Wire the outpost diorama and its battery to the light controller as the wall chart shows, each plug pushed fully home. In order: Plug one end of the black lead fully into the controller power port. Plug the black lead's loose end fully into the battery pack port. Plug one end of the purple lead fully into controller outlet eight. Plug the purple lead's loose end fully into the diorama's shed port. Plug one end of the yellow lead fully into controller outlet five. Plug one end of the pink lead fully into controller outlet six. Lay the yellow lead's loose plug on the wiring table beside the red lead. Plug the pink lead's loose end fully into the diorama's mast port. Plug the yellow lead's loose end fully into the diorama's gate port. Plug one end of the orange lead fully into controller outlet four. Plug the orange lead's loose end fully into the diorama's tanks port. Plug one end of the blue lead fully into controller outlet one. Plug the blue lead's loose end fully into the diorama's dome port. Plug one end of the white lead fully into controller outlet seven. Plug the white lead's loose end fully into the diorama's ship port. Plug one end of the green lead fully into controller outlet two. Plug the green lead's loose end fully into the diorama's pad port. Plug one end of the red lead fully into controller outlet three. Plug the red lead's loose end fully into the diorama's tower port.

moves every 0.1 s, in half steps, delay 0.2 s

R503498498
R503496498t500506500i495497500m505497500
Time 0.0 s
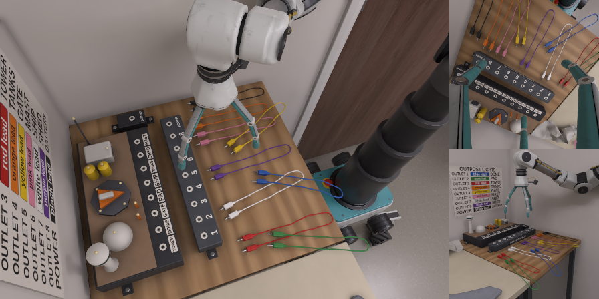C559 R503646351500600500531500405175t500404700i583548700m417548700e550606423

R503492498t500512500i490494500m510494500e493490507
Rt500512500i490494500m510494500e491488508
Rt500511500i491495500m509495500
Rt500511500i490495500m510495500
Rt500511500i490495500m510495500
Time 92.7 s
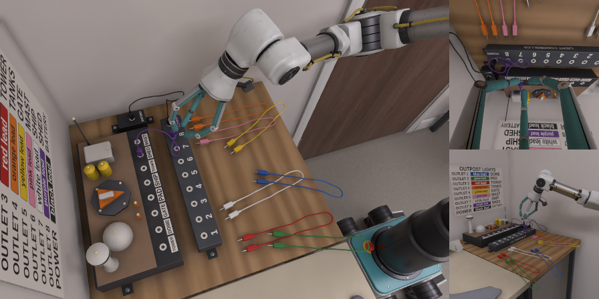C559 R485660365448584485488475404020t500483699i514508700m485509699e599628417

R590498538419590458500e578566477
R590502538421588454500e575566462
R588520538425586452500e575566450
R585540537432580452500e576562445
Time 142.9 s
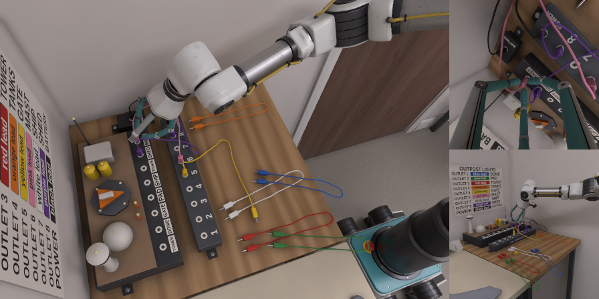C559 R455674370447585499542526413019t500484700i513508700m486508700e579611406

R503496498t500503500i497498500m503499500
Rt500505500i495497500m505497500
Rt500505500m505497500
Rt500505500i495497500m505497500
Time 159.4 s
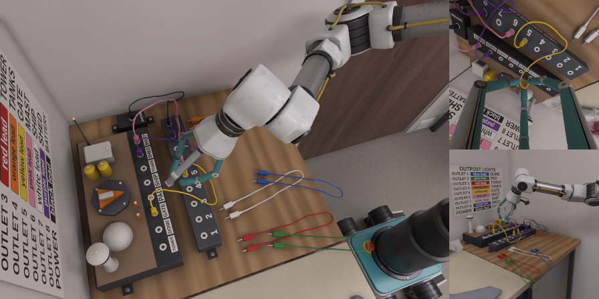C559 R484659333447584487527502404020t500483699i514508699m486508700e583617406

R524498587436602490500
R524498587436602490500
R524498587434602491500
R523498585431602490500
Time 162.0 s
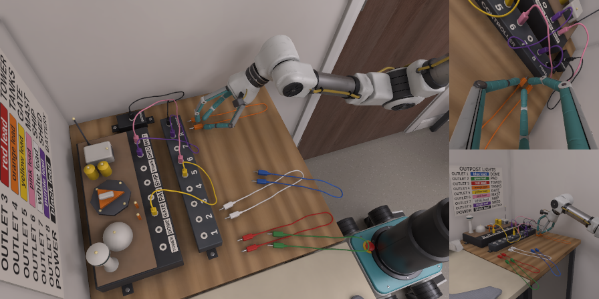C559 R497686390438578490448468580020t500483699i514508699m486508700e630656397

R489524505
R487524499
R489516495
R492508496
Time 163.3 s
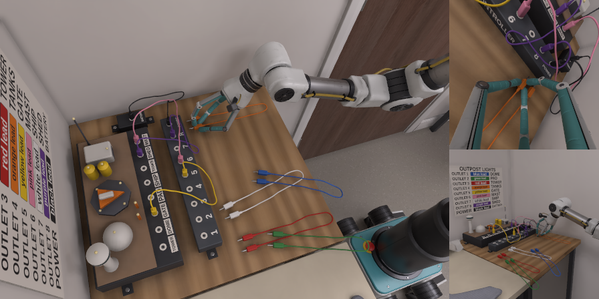C559 R494692391438578490448468580013t500487699i510506699m489507700e629656396

Ri496498500
Rt500503499i496498498m506497498
Rt500507498i491495496m510494496
hold
R503494498t500507498m509494496
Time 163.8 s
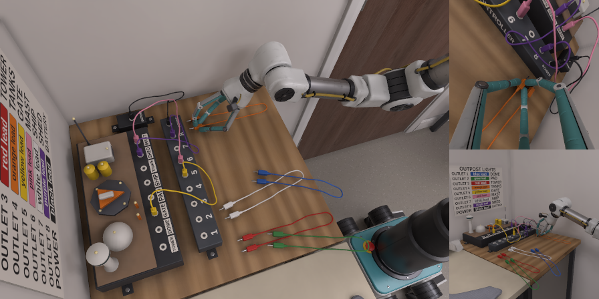C559 R494692391438578490448468580011t500486699i507504700m489507700e629656396

R503488498i491495497m509493496
R502476499i492495497
R502462499t500504499i498498499m506494498
R502454499i501500500
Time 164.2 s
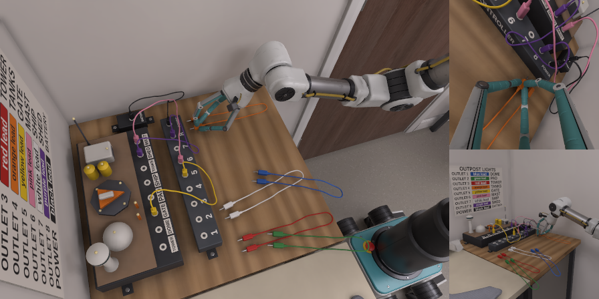C559 R494691391438578490448468580005t500487699i503502698m492506699e629656396

R502458499i501501500m505493497
R502468499t500505498
hold
hold
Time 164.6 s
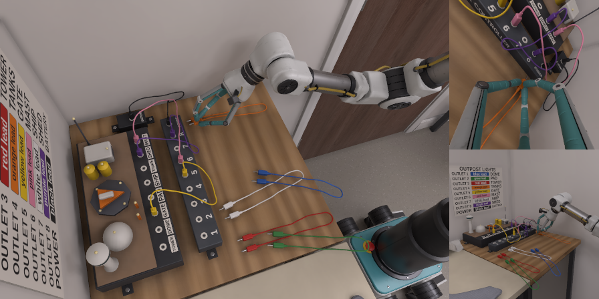C559 R494684391438578490448468580005t500487699i504502698m492506699e627655397

hold
Rm504492498
hold
hold
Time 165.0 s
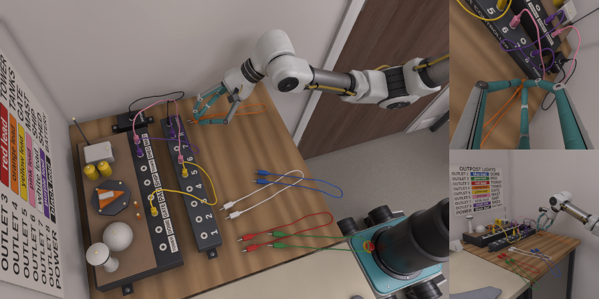C559 R494683391438578490448468580005t500487699i504502698m492506699e626655397

hold
R502478499t500507498i498499500m507491496
R502454496500498500500t500509497i496497499m509489495
R502418492504490499500t500510497m510489495e470478527
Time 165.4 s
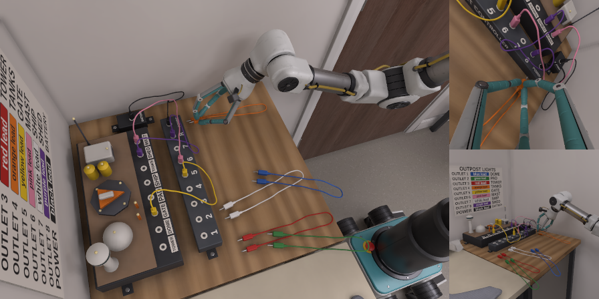C559 R494683391438578490448468580006t500487699i504502698m491506699e626655397

R501394483512478497500e453464541
R499388469523458494500m510489495
R497400456533440492500i498498499
R497434442541420492500t500510496i497498499m510488494
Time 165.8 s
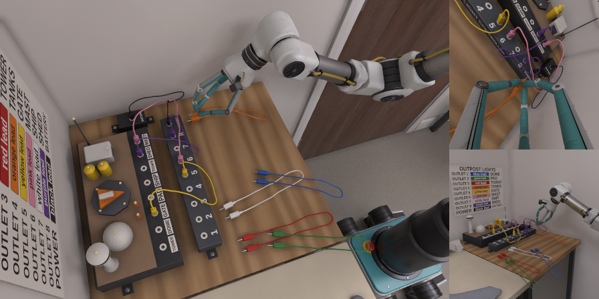C559 R494669389439579489442465573004t500487699i503501698m491505699e622652400

R496466433544406495500i498499500m510488495
R497488430547398498500
R497494427545396503500t500511497i497498499m511487494
R497496427545396511500t500512496i495496498m513485493
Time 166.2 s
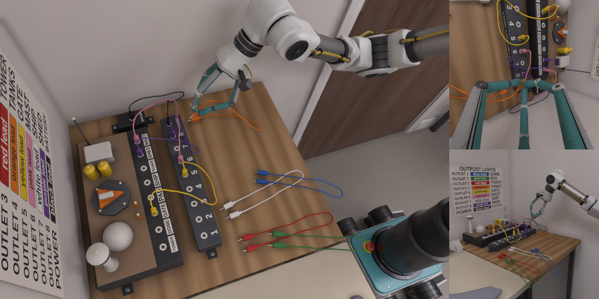C559 R494659380448584483417456534004t500488698i503501698m491505699e610641411

R499496426547396517500t500514495i493495496m515484491
R501496425549398523500i494496497
R502496424552398528500t500513495
R502496424555400533500i495497498m514484492
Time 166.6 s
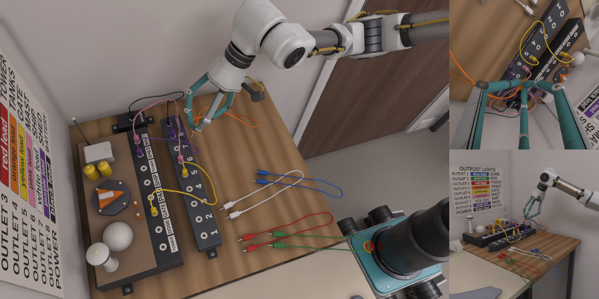C559 R493659365457588479424452456003t500488698i502501698m491505699e602631416

R502498424560402537500
R503500421564404539500
R504500423567408539500
R506498429566416538500i496497498
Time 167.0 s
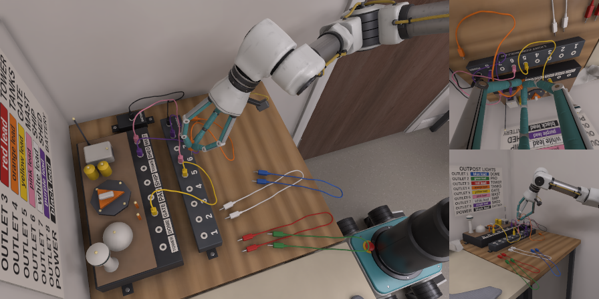C559 R492659351452586482476468408003t500488698i502501698m491505699e597625418

R506502436562428536500
R506516451548446528500i497498499
R506536465532464519500
R503560483518482509500t499511496i499499499m511486493
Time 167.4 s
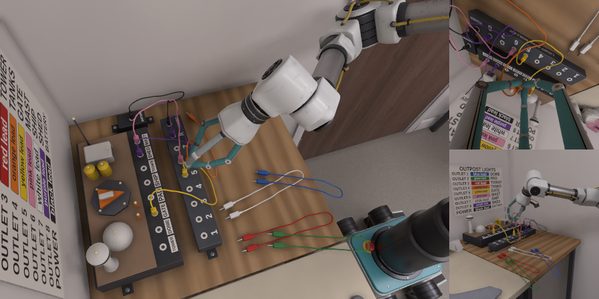C559 R492659340440579489528508404003t500488698i502501698m491505699e593622416

R503580493508492504500t499509497i500499500m509489495
R502578499
R504562499t499511496m510488494
R503532498i499499500
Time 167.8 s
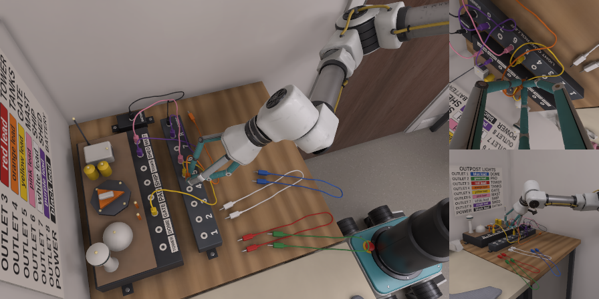C559 R492671337437577491539521410004t500488698i503501698m491505699e594624414

hold
hold
hold
R501500502502500496500
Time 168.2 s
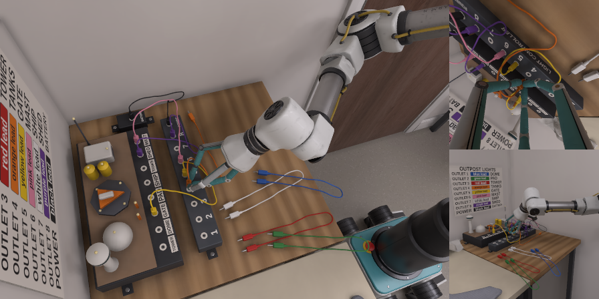C559 R492677337437577490539521410004t500488698i503501698m491505699e596627414

R501502502503500493500
R500504500503500493500
R502506499
R503508498
R504508499
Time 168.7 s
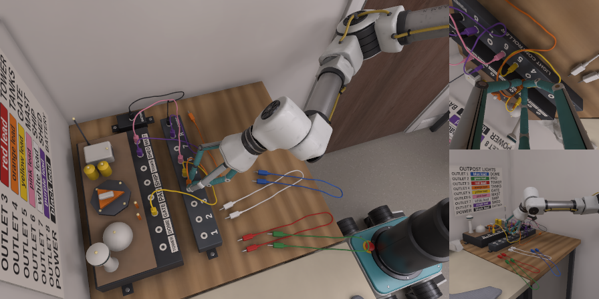C559 R492678337439579491539521410004t500488698i503501698m491505699e595627413

R504510499
R504512499
R506512498
R506512498i498499499m513486493
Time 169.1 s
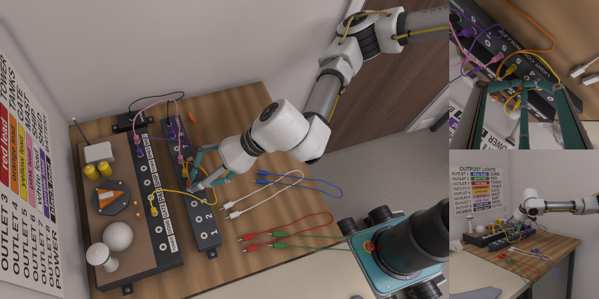C559 R492679337439579491539521410004t500488698i503501698m491505699e595627413

R504510499t499512496i496498499m514485493
Rt499514496i495497498m516484492
Ri495498498m515484492
Rt499513496
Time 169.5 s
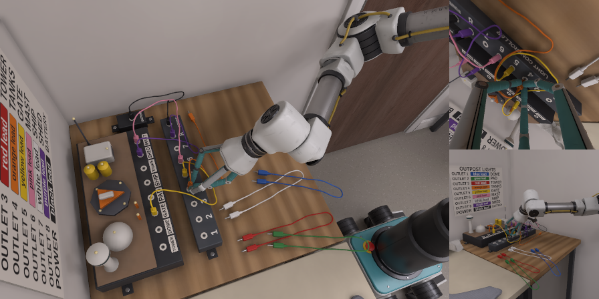C559 R493681337439579491539521410004t500488698i502501698m491505699e596628413

Rt499513496i496498499m514484493
Rt499510497i498499499m511488495
R503502501t500503499i499500500m504496499
R502498499t500499500i501500500m500501500
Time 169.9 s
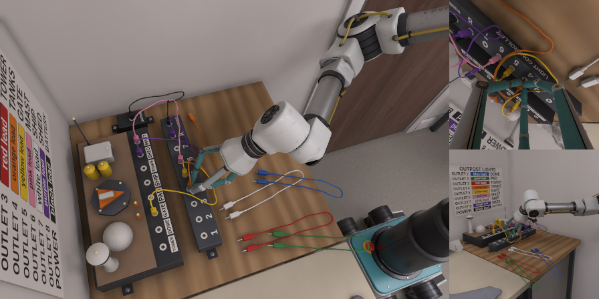C559 R493681337439579491539521410003t500488698i502501698m491505699e596628413

Rt500499500i501501500m499501500
R502494499502500499500t500498500i502501500m499501499
R499486498507502496500i502501500
R495476496513504494500
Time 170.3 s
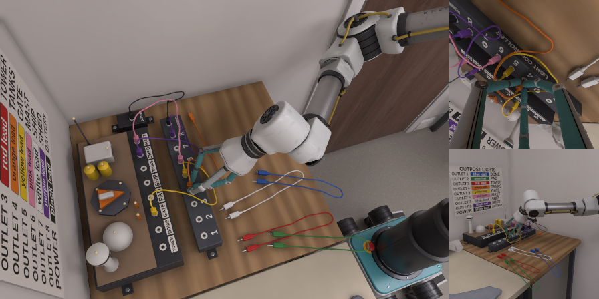C559 R493681337439579491539521410007t500486698i502501698m489507699e596628413

R492470496516506492500
R494472494516506492500
R498480497513504494500
Rt500502500
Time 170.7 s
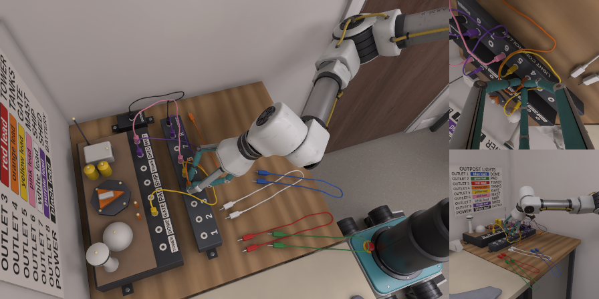C559 R491678337442582499538525411009t500485698i504502698m489507698e592626409

R502494499502500499500i503502500m499500500
Rt500499501i501501502m500500501
Rt500502501i499500502m502499501
Ri498499501
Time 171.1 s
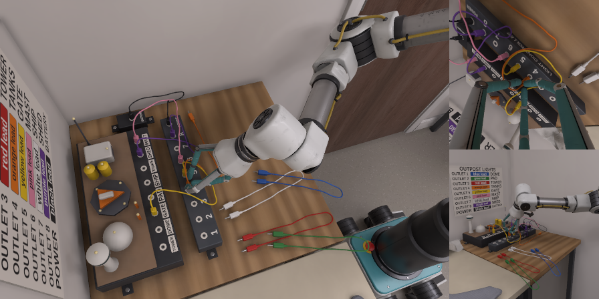C559 R491677337444583502538528412009t500487698i506503698m489507698e589625406

Rt500504500i496498500m504498500
R503498501t500504500m504497500
Rt500504500m504497500
Rt500504500m504497500
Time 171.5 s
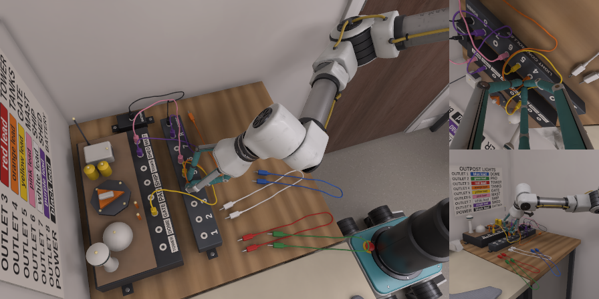C559 R491676337444583502538528412004t500489699i504502700m491505699e589625406

Rt500505500i499499500m505497500
Rt500505500
R503504498t500502500i498499499m502499499
R503512498t500504498i493495497m507496497
R506516498t500507497i490493495m510494495
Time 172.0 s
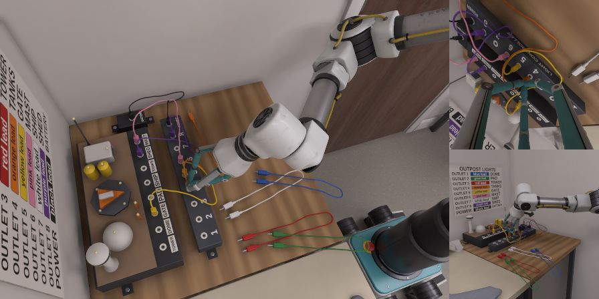C559 R491676337444583502538528412000t500493700i504503700m494503701e589625406

R507518500t500507497
R508522502
R508526502
R507530500
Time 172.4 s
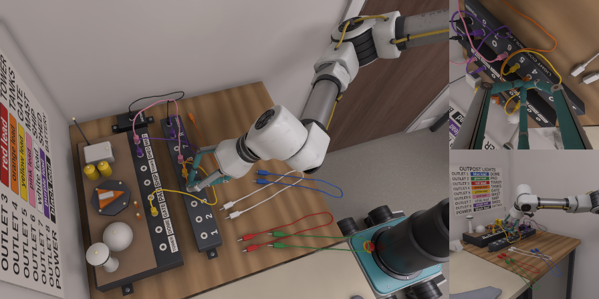C559 R492677337443582502538528412000t500492700i501502699m493501700e590626406

R507532500
hold
hold
hold
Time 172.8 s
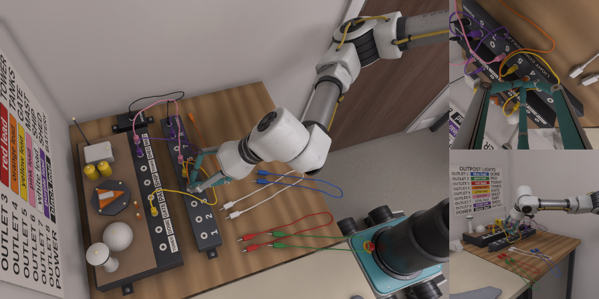C559 R492678337443582502537528412000t500492699i500501699m492501699e590627406

hold
R503508501t500507498i493495497m511497497
R504498499t500502499i500499499m505500498
R510486501t500495500i509504500m498505499
R519472499t500492500i512507500m494507500
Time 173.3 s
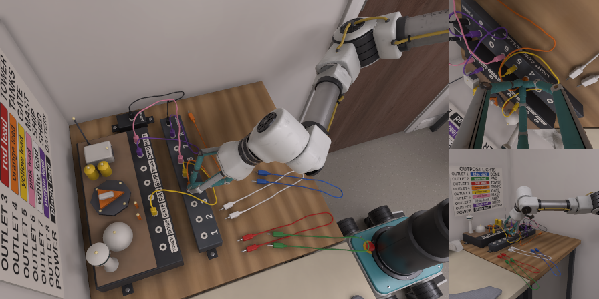C559 R492679337443582502538528412000t500492699i501501699m492501700e590627406

R534446497
R545426496
R545412496500502500500
R539412501497506499500i501500500
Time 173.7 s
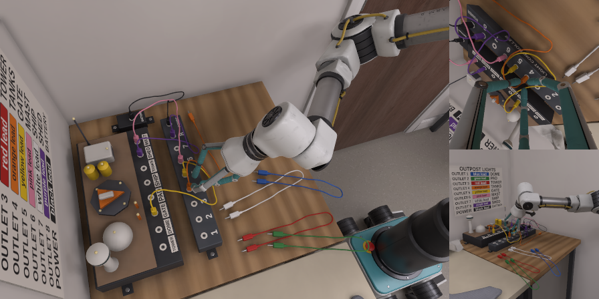C559 R496673337444583502538528412018t500484699i513508699m487508699e590626408

R522432504493514500500
R511462512487526499500
R499484524478544500500
R495494532469560501500
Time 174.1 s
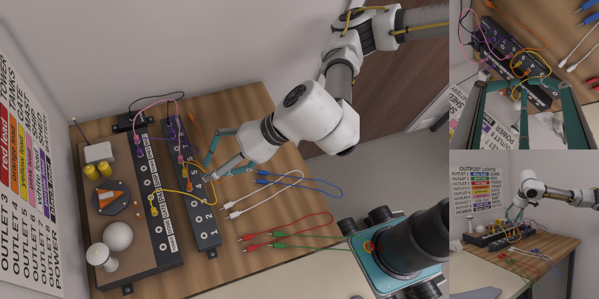C559 R502660338444583503533525409019t500484699i514508699m486508700e589623410

R491496544462576504500
R490496550456588505500
R489498555453596509500
R489498555452600510500
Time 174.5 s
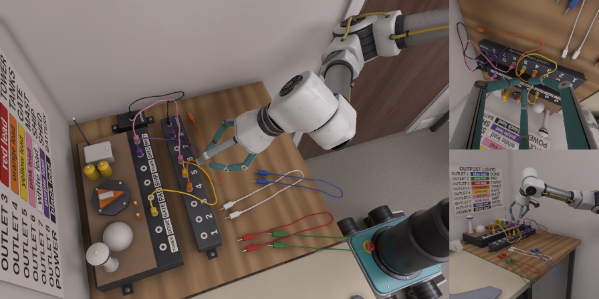C559 R501659344445583507495506400019t500484699i514508699m486508700e591626408

R489498555451602513500
R488498558452602515500
R488498558454602518500
R488498558454602521500
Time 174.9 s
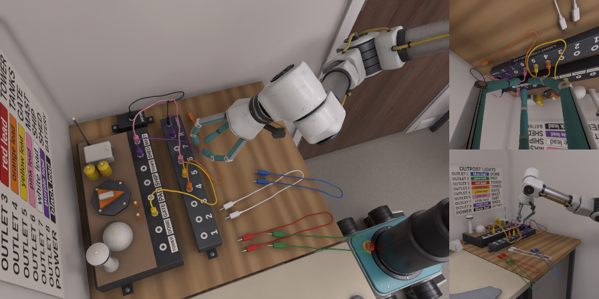C559 R498659355447584515439475425019t500484699i514508699m486508700e596634403

R490498557455600523500
R490498557454600525500
R490498557456600527500
R487498557456600532500
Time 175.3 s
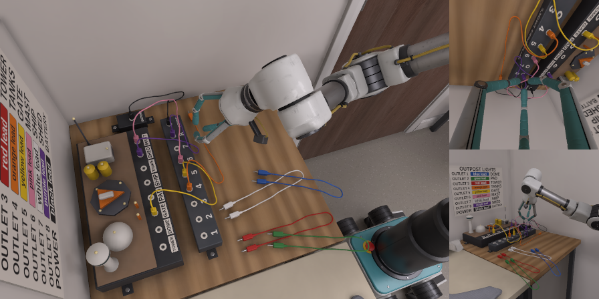C559 R496659367449583523414452485019t500484699i514508699m486508700e599641394

R487498557457600533500
R490498557458600535500
R490498557458598538500
R489498555459596539500e500506450
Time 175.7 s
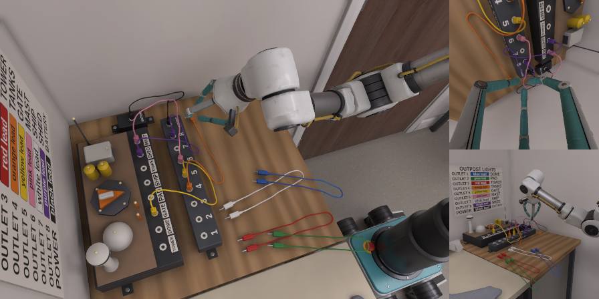C559 R493659376451582530430442543019t500484699i514508699m486508700e602646383

R488498554462592540500e496502455
R490500550465586538500e495500460
R493516543470572534500
R496538534477558530500
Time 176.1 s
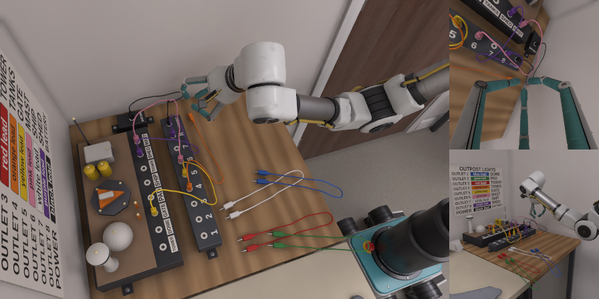C559 R491659389453579539491452587019t500484699i514508699m486508700e602648373

R497566524484540520500
R500588514492526513500
R500600507496514508500
R503602501
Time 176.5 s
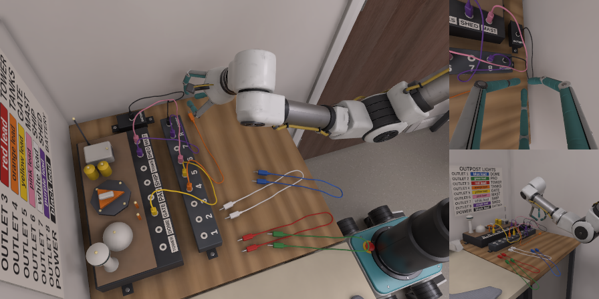C559 R489667395455578543528466590019t500484699i514508699m486508700e604649367

R503578501e522512512
R503552498
R502522499
hold
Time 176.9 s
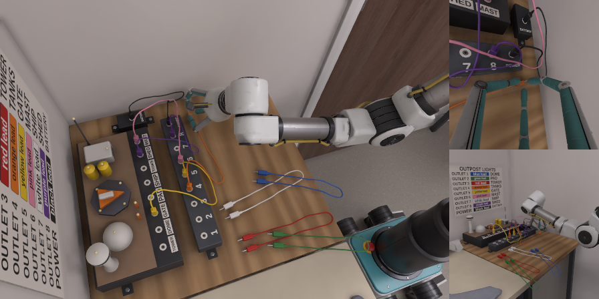C559 R489684396455577544533468589019t500484699i514508699m486508700e609652366

hold
hold
R502508503500496500500
R499520506500492500500
R498528511
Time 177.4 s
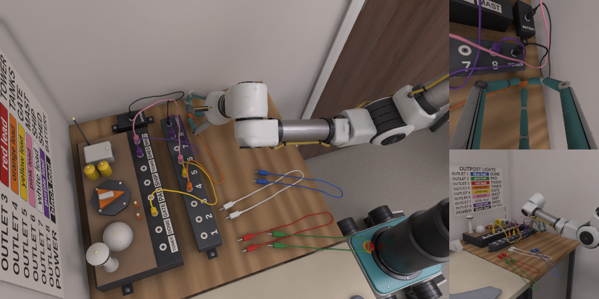C559 R489686396455577544533468589019t500484699i514508699m486508700e610653367

R496524515500496500500
R495516511
R497508507
hold
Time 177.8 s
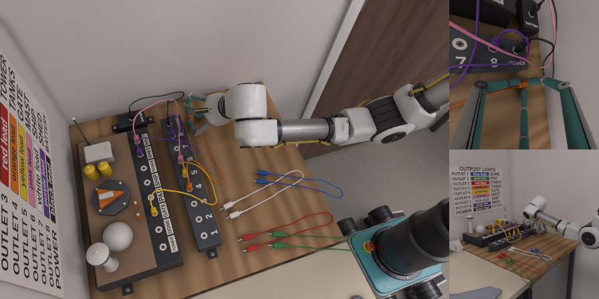C559 R488691398453577543530468590019t500484699i514508699m486508700e611653369

hold
hold
Rt500504500i496498500m504497500
hold
Rm504497500
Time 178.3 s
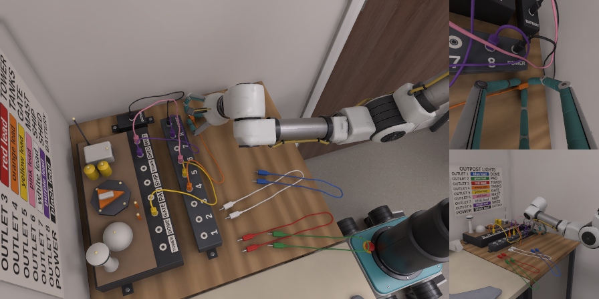C559 R488692398453577542529468590019t500485699i514508699m486508699e611653370

Rt500498500i496498500m499500499
Ri496498500m499500499
Ri496498500
Ri496498500
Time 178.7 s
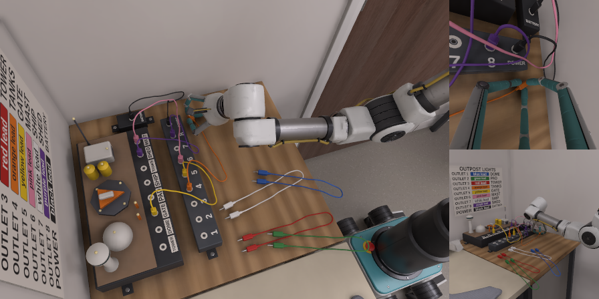C559 R488692398453578542529468590012t500487699i510506699m489507700e611653370

Rt500502500i496498499m504497499
Rt500506498i492495496m508495497
Ri492495496m508495497
hold
Rt500505499m508495497
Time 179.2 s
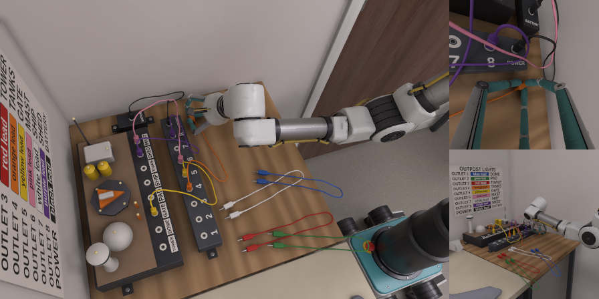C559 R488692399453577542529468590009t500488698i507504699m489507699e611653370

Rt500502500i497498499m504497499
Rt500499500i501500500m500499500
Ri501501501m499500500
Rt500498500i502501501m498501500
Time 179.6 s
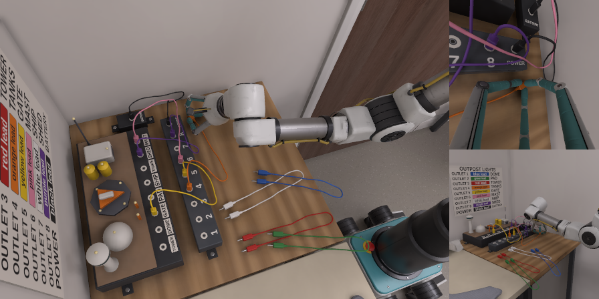C559 R488692399453577543529468590009t500488699i506504698m489507699e611653370

hold
Ri502501500
Rt500503501i501501501m503497501
hold
Ri501500500m503497500
Rt500501499i496497498m503497498
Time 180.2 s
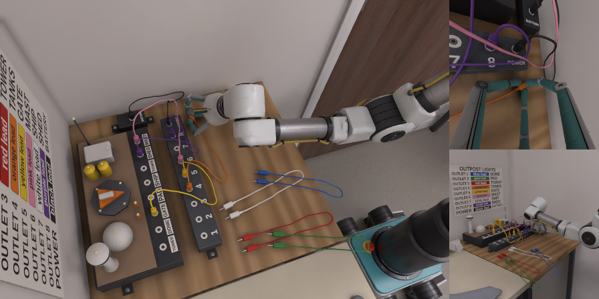C559 R488692398453577542529468590012t500487699i509505699m488508699e611653370

Rt500506497i491494496m508494495
Rt500507497i490494496m510493495
R502494499i491495497m509493496
R503488498t500506498
